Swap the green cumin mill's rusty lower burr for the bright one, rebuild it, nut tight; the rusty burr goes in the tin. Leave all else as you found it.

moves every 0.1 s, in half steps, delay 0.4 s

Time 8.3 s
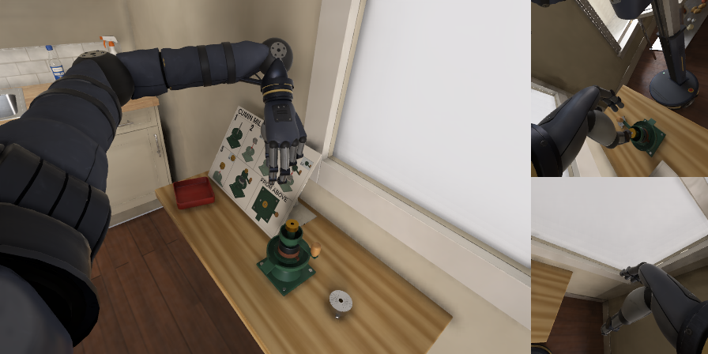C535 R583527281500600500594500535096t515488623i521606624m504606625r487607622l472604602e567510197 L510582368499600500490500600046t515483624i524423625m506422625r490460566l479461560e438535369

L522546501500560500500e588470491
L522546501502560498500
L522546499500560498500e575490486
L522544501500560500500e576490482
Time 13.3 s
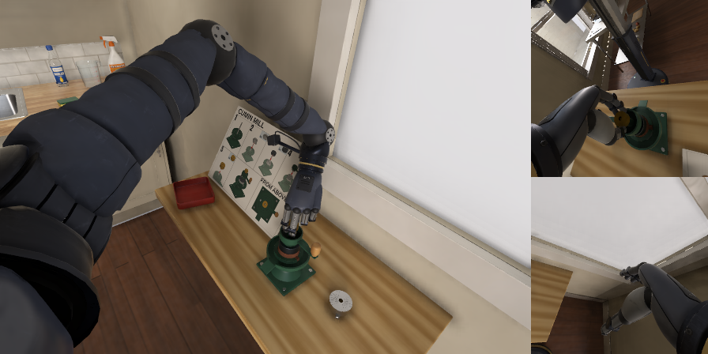C535 R583527281500600500594500535096t515488623i521606624m504606625r487607622l472604602e567510197 L523619368500600500514500599022t513473624i524435626m506436625r490459557l479460552e475524366

L494500499500414500500t504478493i498515495m500508496r500498499e392530504
L494500499500418500500
L496500499502432498500e412538493
L497500496502464498500
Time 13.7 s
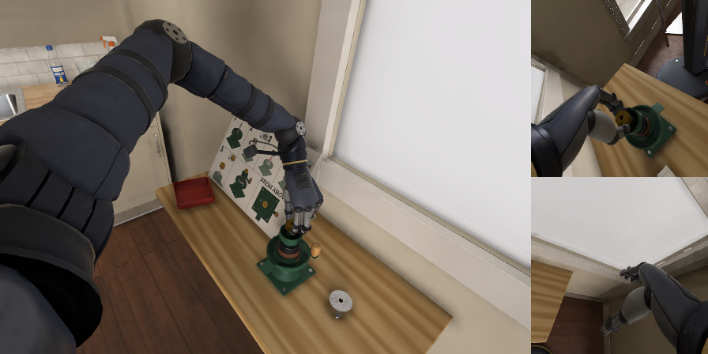C535 R584527281500600500594500535096t515488623i521606624m504606625r487607622l472604602e567510197 L523619369499600500450499586022t517473624i524435626m506437625r490459556l478459551e454526369

hold
L497500496
hold
hold
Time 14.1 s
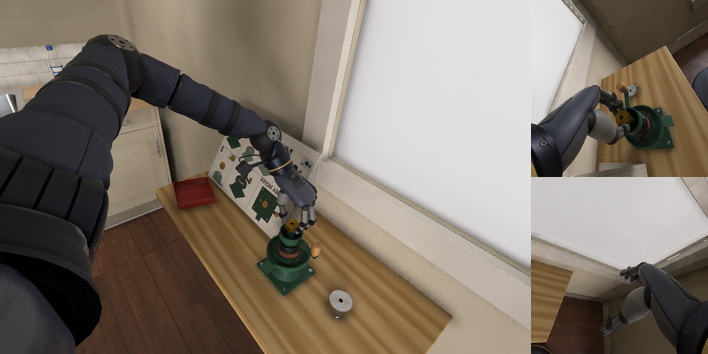C535 R583527281500600500594500535096t515488623i521606624m504606625r487607622l472604602e567510197 L523619369500600500416500554022t516472624i524434626m506436625r490457556l478459551e437533369

Lt503478493m500508497l500499500
Le490514499
Le486526500
Le488526500
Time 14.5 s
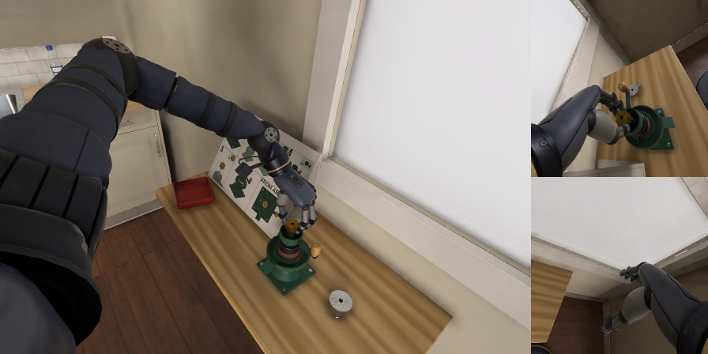C535 R584527281500600500594500535096t515488623i521606624m504606625r487607622l472604602e567510197 L523619369500600500415500553022t516473624i524435626m506437625r490457556l478459551e437533369

Le492520501
hold
Le496508501
hold
